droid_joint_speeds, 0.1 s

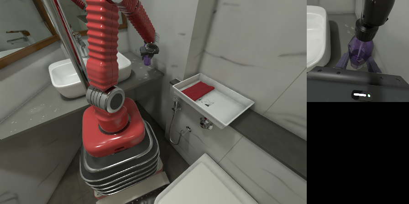R joints -39 12 124 -104 -32 -109, 378 463 115, 7 71 -70, 99 -11 0, 56. Camera 59 -480 568, 27 67 -69, 93 -37 0

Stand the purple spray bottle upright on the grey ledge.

[-0.24, 0.52, -0.43, 0.21, -0.10, -0.29, 0.62]
